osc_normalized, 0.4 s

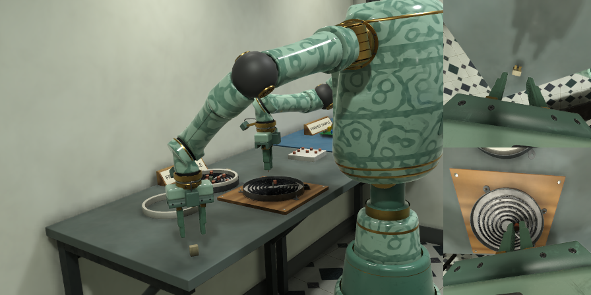R 393 -15 92, -1 -1 -100, 13 -99 1, 11. L 363 490 67, 1 0 -100, -71 -70 -1, 40. Base. Camera -312 1421 551, 51 -83 -23, -86 -51 -7

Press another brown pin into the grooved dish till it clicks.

[-0.030, 0.250, -0.122, 0.000, 0.000, 0.000, 1.00, 0.000, 0.000, 0.000, 0.000, 0.000, 0.000, 0.27, 0.000, 0.000, 0.000]
